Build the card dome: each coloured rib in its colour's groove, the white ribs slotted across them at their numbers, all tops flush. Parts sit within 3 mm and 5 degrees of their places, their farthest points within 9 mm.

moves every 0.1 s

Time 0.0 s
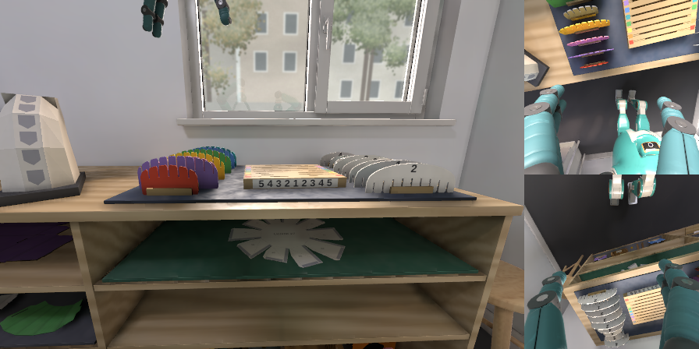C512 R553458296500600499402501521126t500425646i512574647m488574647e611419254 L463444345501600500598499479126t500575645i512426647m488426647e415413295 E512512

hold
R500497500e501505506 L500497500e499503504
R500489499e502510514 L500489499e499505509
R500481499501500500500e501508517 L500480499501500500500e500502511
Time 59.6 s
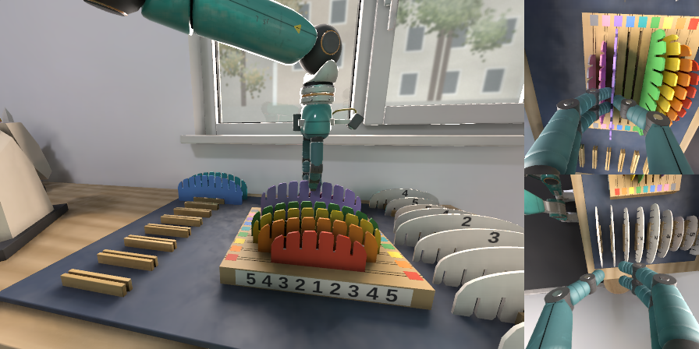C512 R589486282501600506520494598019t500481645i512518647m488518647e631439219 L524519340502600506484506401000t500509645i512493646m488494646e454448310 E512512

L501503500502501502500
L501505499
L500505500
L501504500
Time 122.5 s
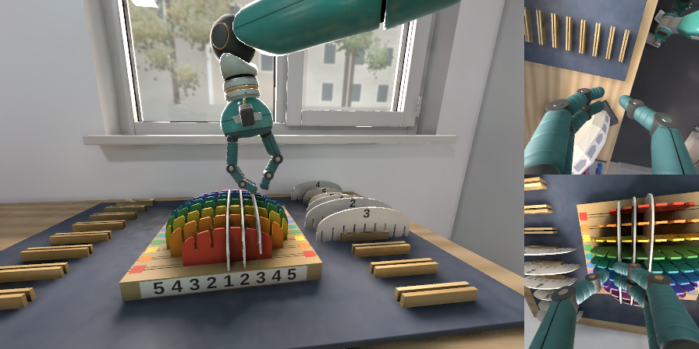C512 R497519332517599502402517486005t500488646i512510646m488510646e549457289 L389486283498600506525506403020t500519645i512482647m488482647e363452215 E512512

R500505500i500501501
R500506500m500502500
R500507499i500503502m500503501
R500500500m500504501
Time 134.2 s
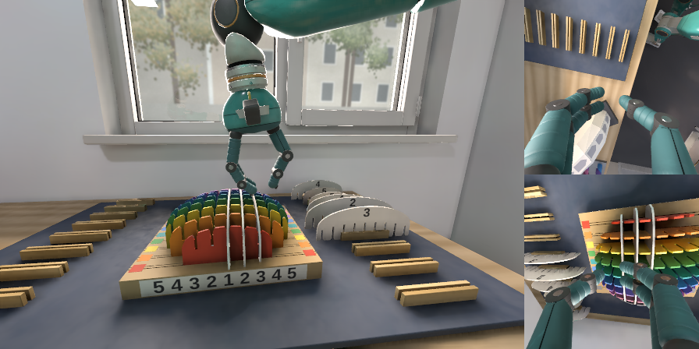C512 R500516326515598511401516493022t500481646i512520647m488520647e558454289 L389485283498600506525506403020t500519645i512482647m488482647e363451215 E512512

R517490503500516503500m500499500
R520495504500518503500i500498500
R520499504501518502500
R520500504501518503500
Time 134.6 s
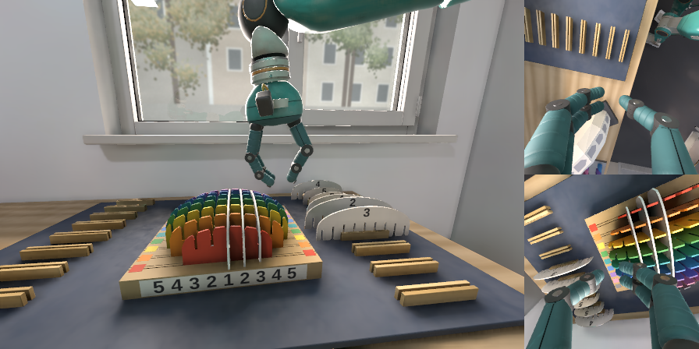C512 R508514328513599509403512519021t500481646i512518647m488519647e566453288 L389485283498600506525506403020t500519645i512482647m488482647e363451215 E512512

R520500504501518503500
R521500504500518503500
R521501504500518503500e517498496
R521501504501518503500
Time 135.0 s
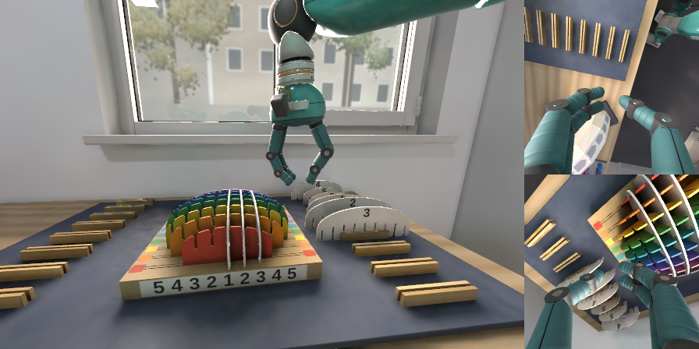C512 R517515330511599506411507545020t500481646i512518647m488518647e573454287 L389486283498600506525506403020t500519645i512482647m488482647e363452215 E512512

R520500504501517502500
R521501504501518503500
R521500504501518503500
R520500503500517503500
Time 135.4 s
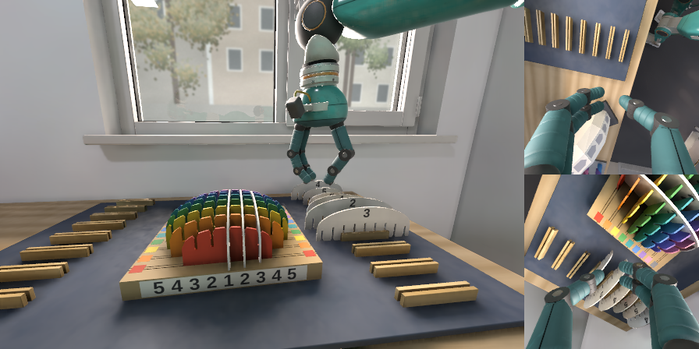C512 R526515331508600505426503567020t500481646i512518647m488518647e581454284 L389486283498600506525506403020t500519645i512482647m488482647e363452215 E512512

R520500503500517503500
R521500504501518503500
R521501504501518503500
R520501504501518503500
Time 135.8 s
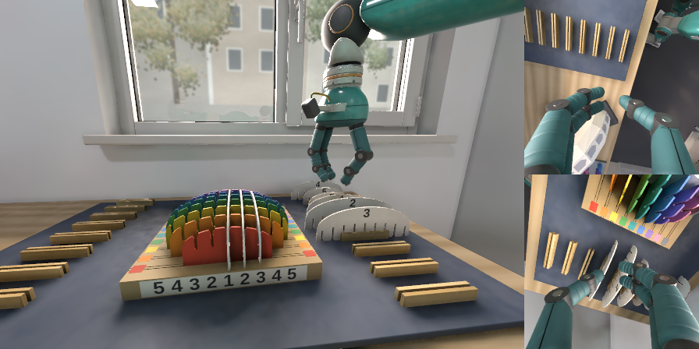C512 R535515333505600505446499584020t500481646i512518647m488518647e588455282 L389486283498600506525506403020t500519645i512482647m488482647e363452215 E512512

R520500504501518502500
R521500504500518502500e513498493
R520502504500517503500e514499492
R519505504501517503500e514501492
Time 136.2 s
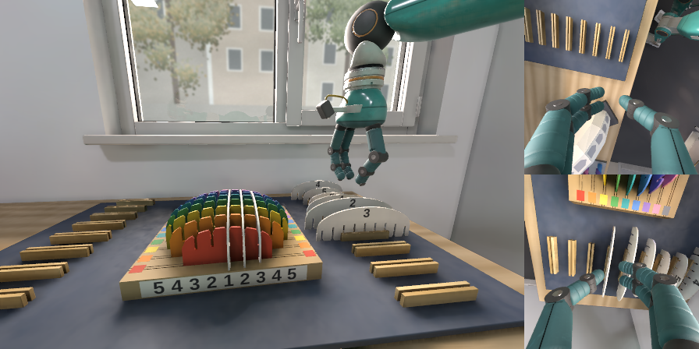C512 R544516334502600505471496596020t500481646i512518647m488518647e594455279 L389486283498600506525506403020t500519645i512482647m488482647e363452215 E512512

R517510503501517503500
R512516502501514502500
R508521501500510501500
R503523501
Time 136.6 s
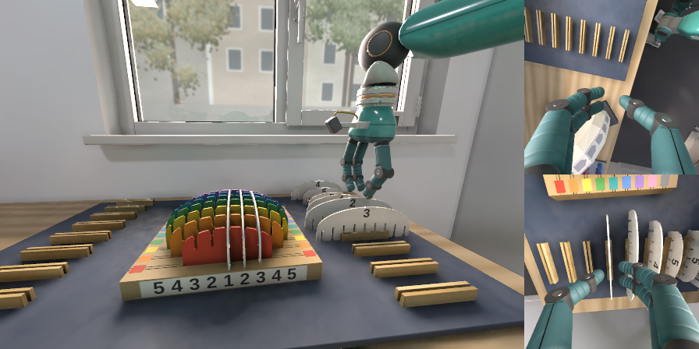C512 R549523335500600505489495599020t500481646i512518647m488518647e598458277 L389486283498600506525506403020t500519645i512482647m488482647e363452215 E512512

R501519501
R500510500
hold
hold
hold
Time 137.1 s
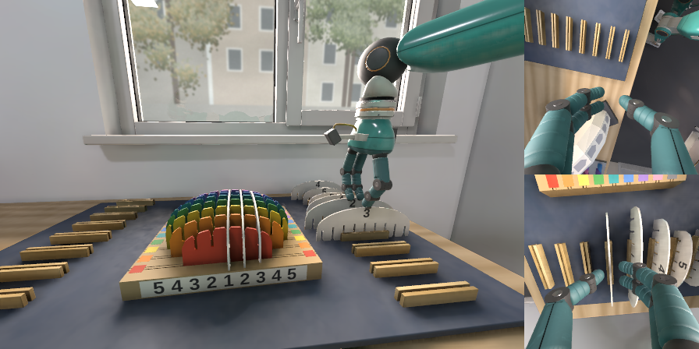C512 R549527335501600505489495599020t500481646i512518647m488518647e598461277 L389486283498600506525506403020t500519645i512482647m488482647e363452215 E512512

R501504500501501501500t500506500i500494500m500494500
R501508500
R501510500t500506500i500494500m500494500
R500509500t500506500i500494500m500493500
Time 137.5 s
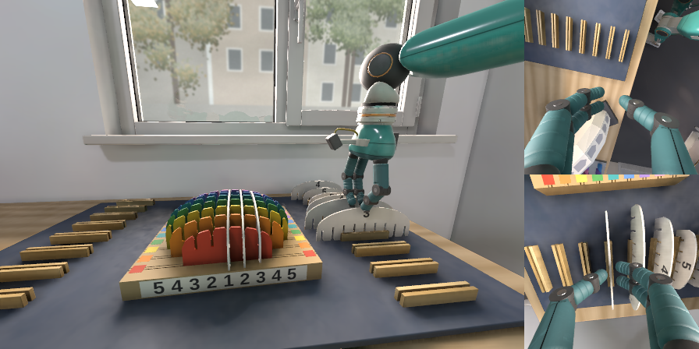C512 R549530335500600506490494599010t500486646i512513647m488513647e599463277 L389486283498600506525506403020t500519645i512482647m488482647e363452215 E512512

R500507500t500506500i500494500m500494500
R500504500t500506500i500494500m500493500
Ri500497499m500497499
Rt500504498i500497498m500496498
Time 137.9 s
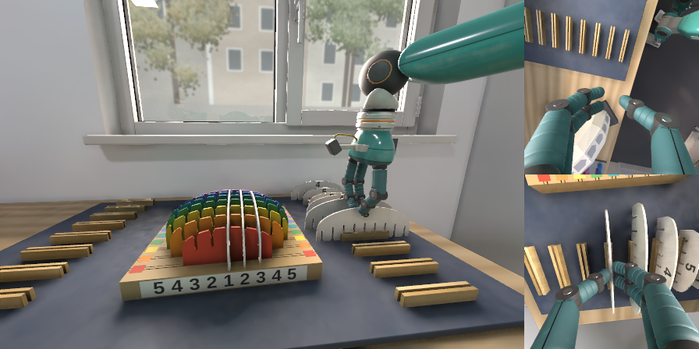C512 R549532335500600506490494599000t500491646i512508647m488508647e599464277 L389486283498600506525506403020t500519645i512482647m488482647e363452215 E512512

Rt500507496i500495497m500494497
Rt500509495i500493497m500493496
R500498500t500508496m500493497
R500489500t500508496m500493497
R500477500
R500463499e501480498
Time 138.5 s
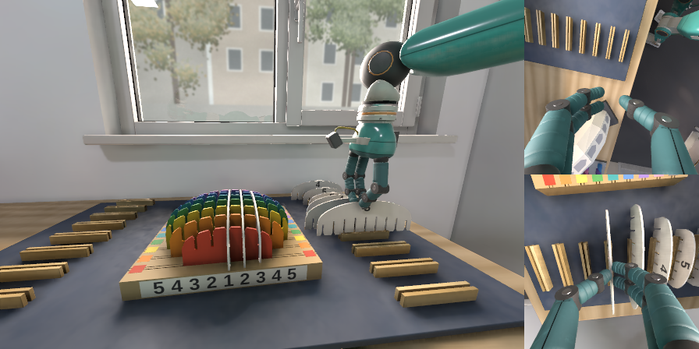C512 R549527335500600506490494599000t500492645i512508646m488507647e599462276 L389486283498600506525506403020t500519645i512482647m488482647e363451215 E512512

R498452499e499475498
R494452499500498500500e495476500
R489459499499495500500e491480502
R482470498499489500500e489487504
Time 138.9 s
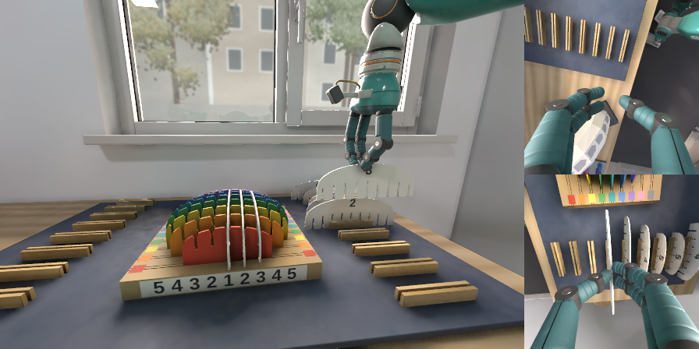C512 R547508335499600506487494599000t500492645i512508646m488507647e597452276 L389486283498600506525506403020t500519645i512482647m488482647e363452215 E512512

R477480497500484500500e487491506
R474490496500481500500e486496507
R472493497500480500500e485498507
R471498497500480500500e483498508
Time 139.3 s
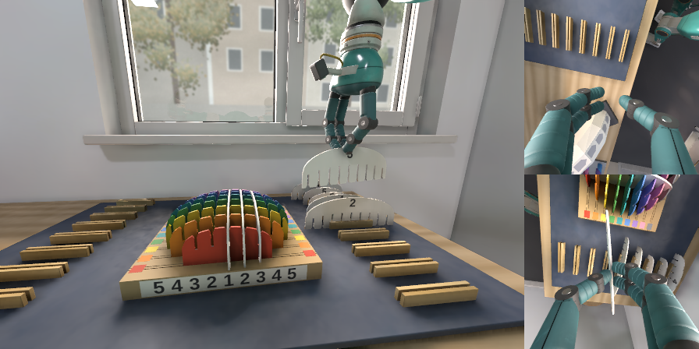C512 R537502334498600505465494593000t500492645i512508646m488507647e591449279 L389486283498600506525506403020t500519645i512482647m488482647e363451215 E512512

R471500497500481500500e483501508
R471500496500481500500e484502507
R471500496500481501500e482502508
R471501497501481501500e482500507
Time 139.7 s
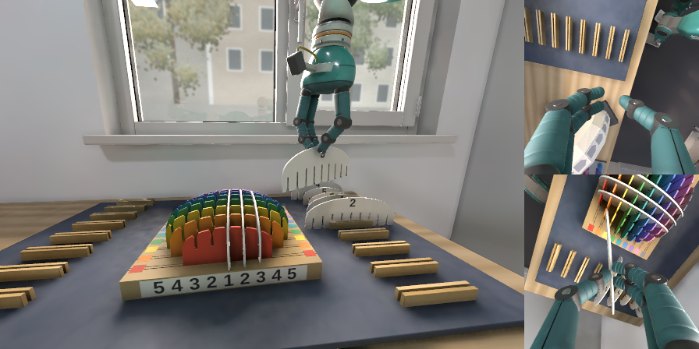C512 R525501332496600504439494579000t500492645i512508646m488507647e584449283 L389486283498600506525506403020t500519645i512482647m488482647e363451215 E512512

R471501497501480500500e480500507
R472501497500481500500
R471500496500481500500
R471500496500481500500
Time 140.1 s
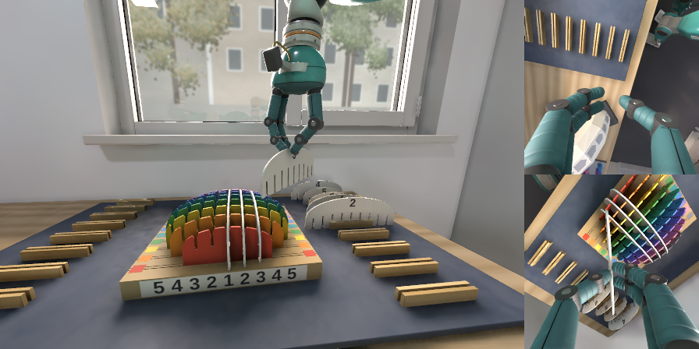C512 R510502330495600503417494555000t500492645i512508646m488507647e574450286 L389486283498600506525506403020t500519645i512482647m488482647e363451215 E512512

R471500497501481501500
R471500497501481501500
R471501496500481500500
R471501497500481500500
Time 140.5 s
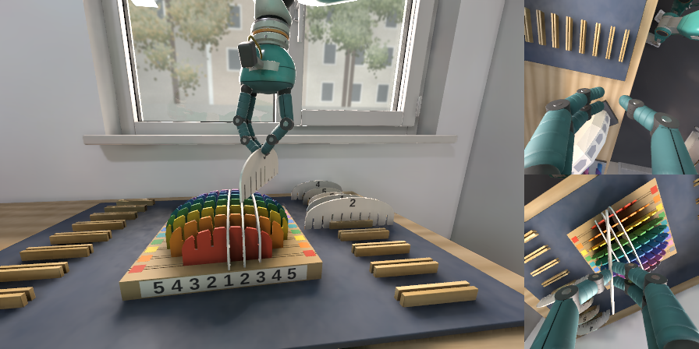C512 R498502329493600502405493529000t500492645i512508646m488507647e564451288 L389486283498600506525506403020t500519645i512482647m488482647e363451215 E512512

R471500497500481500500
R471500497500481500500
R471501496501481501500
R470502496501482501500
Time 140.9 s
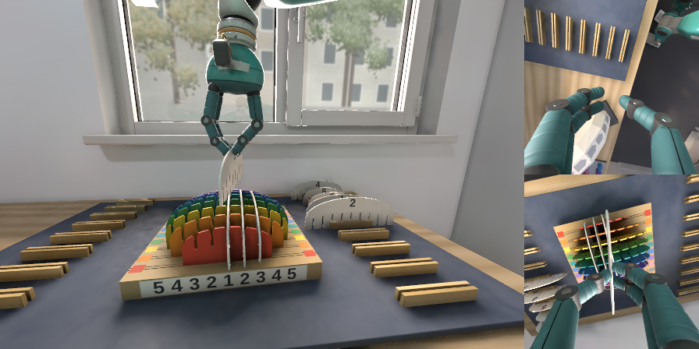C512 R485502327493600499400493500000t500492645i512508646m488507647e552452288 L389486283498600506525506403020t500519645i512482647m488482647e363451215 E512512

R471503497500486500500e471499497
R475509497500492500500e474501498
R481513498
R490510499
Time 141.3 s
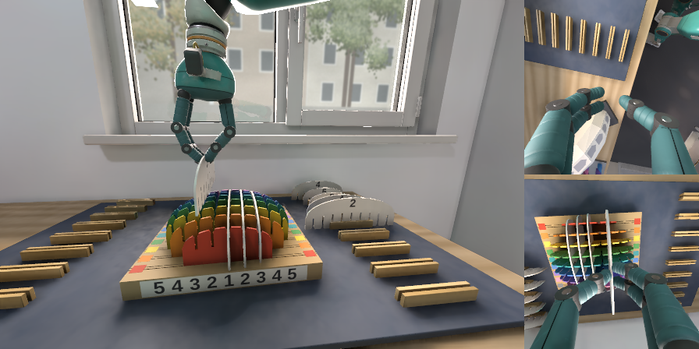C512 R475505326493600498401493487000t500492645i512508646m488507647e542453287 L389486283498600506525506403020t500519645i512482647m488482647e363452215 E512512

hold
hold
R500502501500499500500
R499504502499499500500
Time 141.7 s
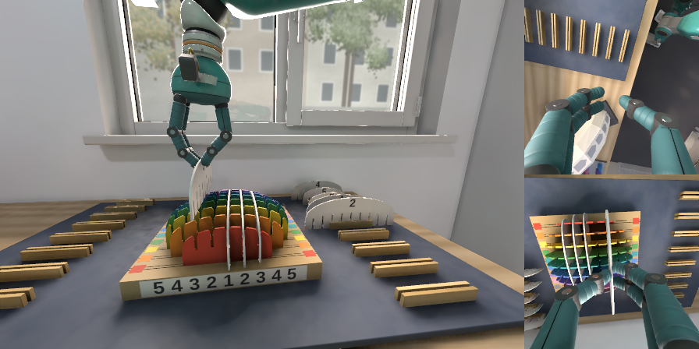C512 R473506326493600499401492487000t500492645i512508646m488507647e541454287 L389486283498600506525506403020t500519645i512482647m488482647e363452215 E512512

R499508501
R500511500
R501512500
R500512500
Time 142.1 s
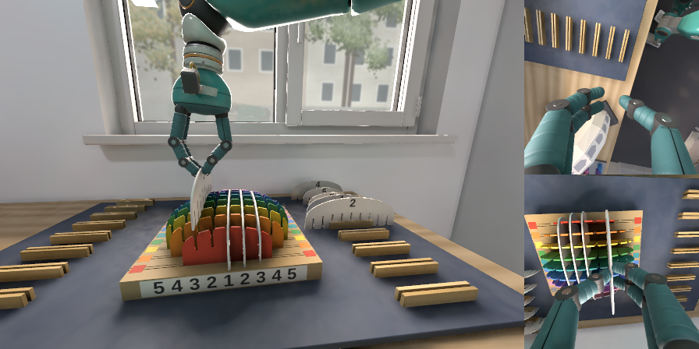C512 R473511326493600498401492486000t500492645i512508646m488507647e541457288 L389486283498600506525506403020t500519645i512482647m488482647e363451215 E512512

R500512500
R500511500
R500506500
R500502500
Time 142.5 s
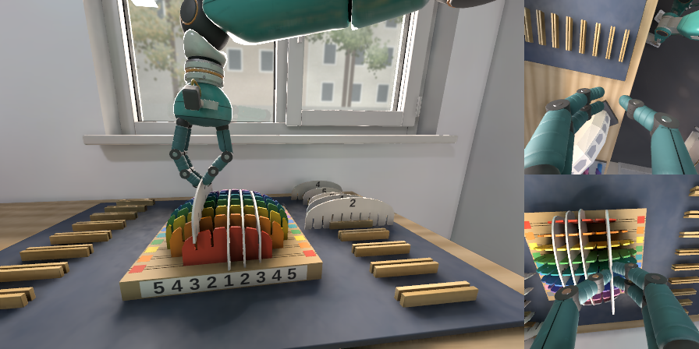C512 R473515326493600498401492486000t500492645i512508646m488507647e541459288 L389486283498600506525506403020t500519645i512482647m488482647e363452215 E512512

hold
hold
R500501500
R500502500
R500504500
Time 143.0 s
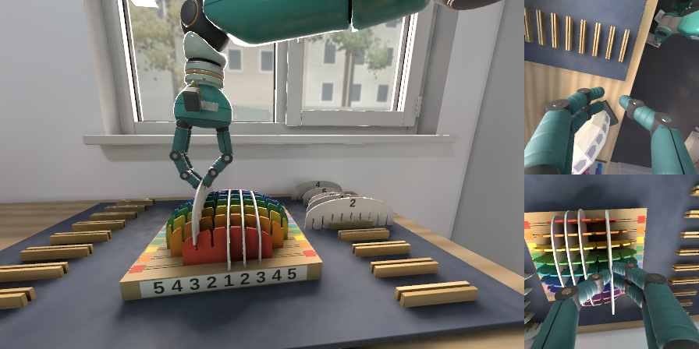C512 R473516326493600498401492486000t500492645i512508646m488507647e541459288 L389486283498600506525506403020t500519645i512482647m488482647e363452215 E512512

R499505500
R499505500
R500505500
R500506500
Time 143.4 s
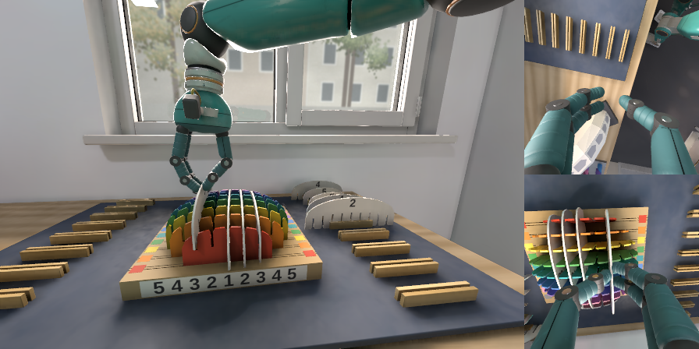C512 R473518326493600498401492486000t500492645i512508646m488507647e541461288 L389486283498600506525506403020t500519645i512482647m488482647e363452215 E512512

R500506500
R500506500
R500506500
R500506500
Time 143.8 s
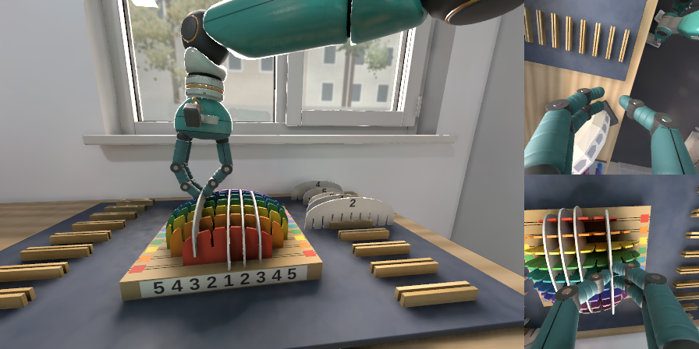C512 R473521326493600498401492486000t500492645i512508646m488507647e541462288 L389486283498600506525506403020t500519645i512482647m488482647e363451215 E512512

R500505500
R500504500
hold
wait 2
Rt500504499i500496499m500496499
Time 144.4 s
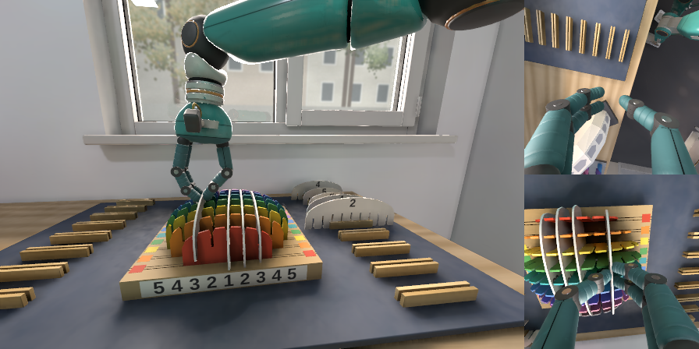C512 R473522326493600498401492486000t500492645i512508646m488508647e541463288 L389486283498600506525506403020t500519645i512482647m488482647e363452215 E512512

Rt500501500i500499500m500499500
Rt500498500i500502500m500501500
Rt500497500i500503500m500503500
Rt500498499
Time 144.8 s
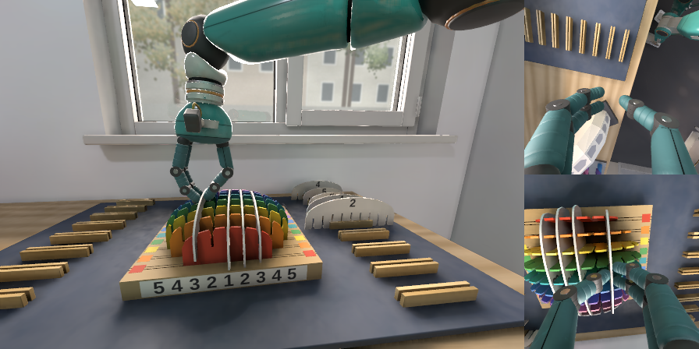C512 R473522326493600498401492486003t500489646i512510647m488509647e541463288 L389486283498600506525506403020t500519645i512482647m488482647e363451215 E512512

hold
Rt500499500
hold
R500496500
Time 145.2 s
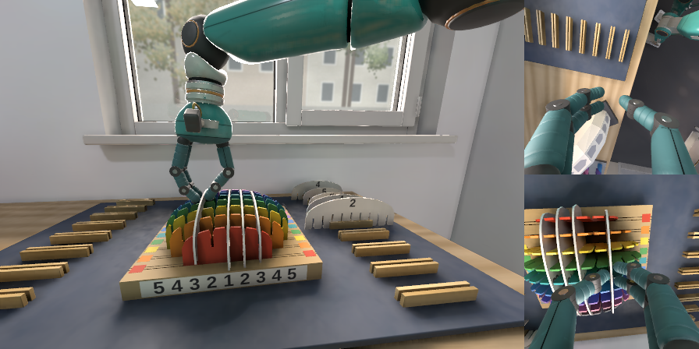C512 R473522326493600498401492486005t500488645i512511647m488511647e541463288 L389486283498600506525506403020t500519645i512482647m488482647e363451215 E512512

R500487500
R500485500
hold
hold
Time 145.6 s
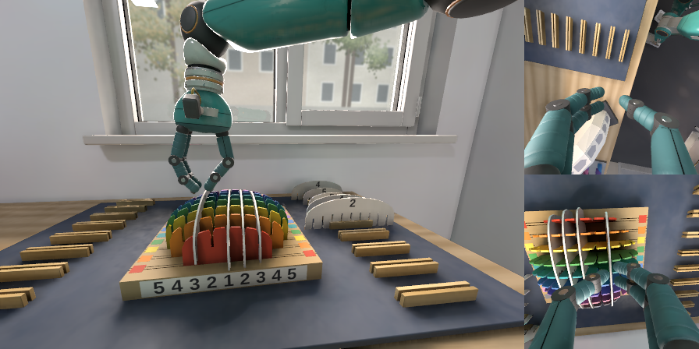C512 R473518326493600498401492486005t500488645i512511647m488511647e541461288 L389486283498600506525506403020t500519645i512482647m488482647e363452215 E512512

R500500500
hold
R498500502500500501500
R495500507500500502500
R493501510500500502500
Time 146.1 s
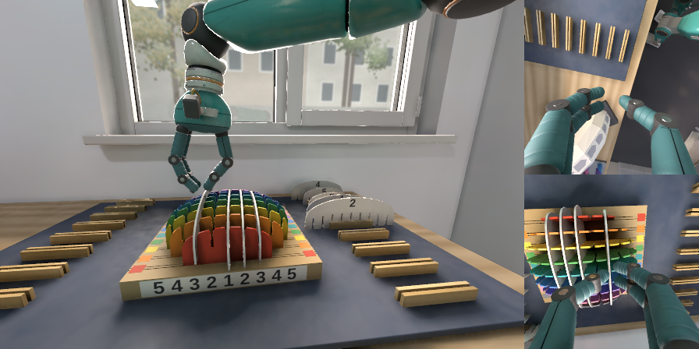C512 R473517327492600498401491486005t500488645i512511647m488511647e540461288 L389486283498600506525506403020t500519645i512482647m488482647e363452215 E512512

R492501511500500502500
R493501508500500502500
hold
hold
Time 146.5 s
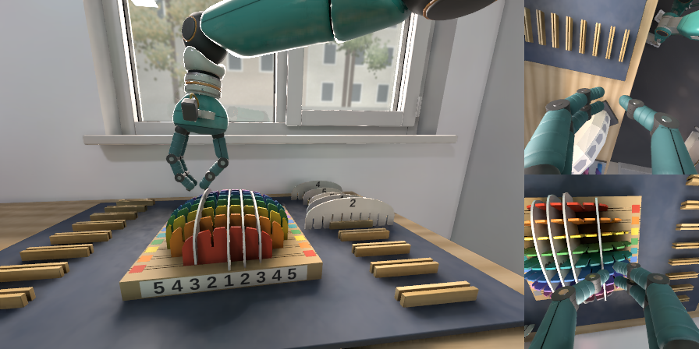C512 R470518331489599497402489486006t500488645i512511647m488511647e535462287 L389486283498600506525506403020t500519645i512482647m488482647e363451215 E512512

hold
R500501500
R500503500
R500504500
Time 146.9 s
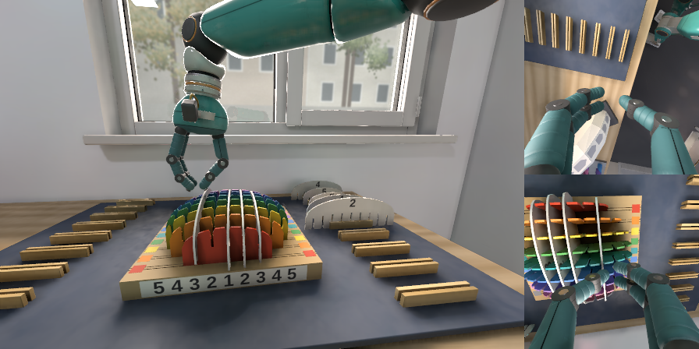C512 R470518331489599498402489486006t500488645i512511647m488511647e536462287 L389486283498600506525506403020t500519645i512482647m488482647e363452215 E512512

R500505501
R500505501
R500505500
R500505500t500499500e501499500
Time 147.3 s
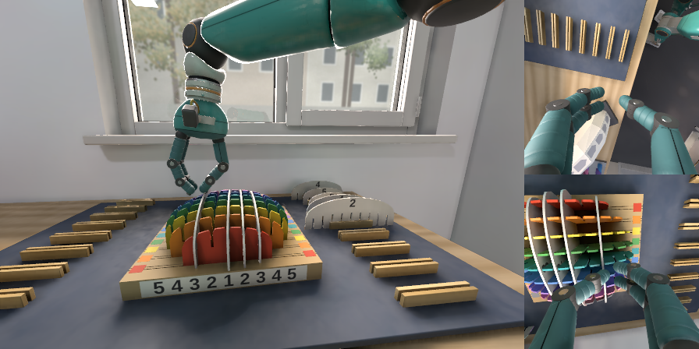C512 R470520331489599498402489486005t500489645i512511647m488511647e535463287 L389486283498600506525506403020t500519645i512482647m488482647e363451215 E512512

R500506500
R500500500
Rt500496502
Rt500496502
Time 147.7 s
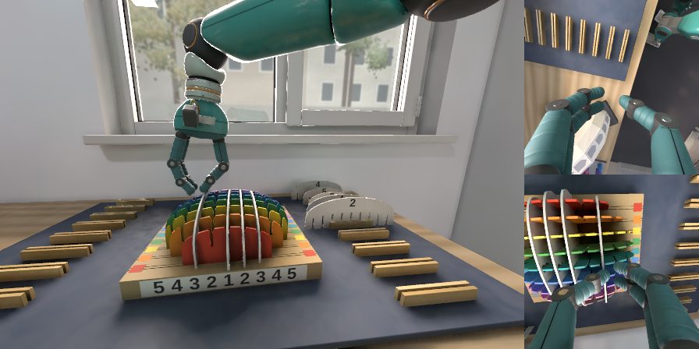C512 R470520331489599498402489486005t500489645i512511647m488511647e535462287 L389486283498600506525506403020t500519645i512482647m488482647e363451215 E512512

R500500500
hold
hold
R501498498501500494500
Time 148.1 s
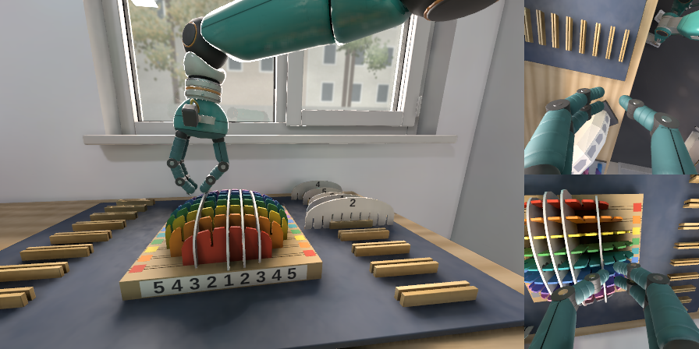C512 R470520331489599498402489486006t500488645i512511647m488511647e535462287 L389486283498600506525506403020t500519645i512482647m488482647e363452215 E512512

R502496496502500488500
R503496495503500485500
R505500494502500485500t500501500
R503505496502500485500
